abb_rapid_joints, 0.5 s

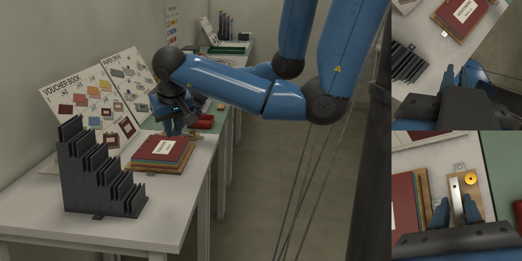R joints 40 -1 80 17 -53 145, 445 -459 31, 49 -11 -87, -22 -98 0, 32. L joints -17 5 102 31 -95 -47, 445 -18 194, 0 -53 -85, -94 -28 18, 16. Torso joints 801. Base. Camera 415 933 533, -3 -94 -34, -100 3 0
T_ROB_R: MoveAbsJ [40.4,-0.7,79.6,16.8,-53.1,145.1], vmax, fine, tool0;
T_ROB_R: g_MoveTo 32.3;
T_ROB_L: MoveAbsJ [-17.4,4.9,101.9,30.7,-95.3,-47.1], vmax, fine, tool0;
T_ROB_L: g_MoveTo 15.5;
Set_torso [800.9];
Set_base [0.0,0.0,0.0];

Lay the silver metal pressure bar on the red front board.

T_ROB_R: MoveAbsJ [40.5,-0.8,80.3,16.7,-53.6,145.3], vmax, fine, tool0;
T_ROB_R: g_MoveTo 0.3;
